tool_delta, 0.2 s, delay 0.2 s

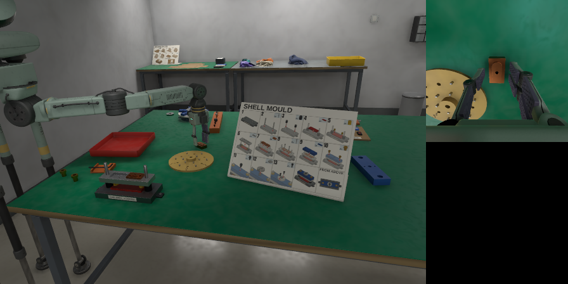R -86 516 1281, 0 100 0, 78 0 63, 49. Base. Camera 552, -2 38 92, 100 5 0

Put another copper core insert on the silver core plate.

R500500506 B500500500
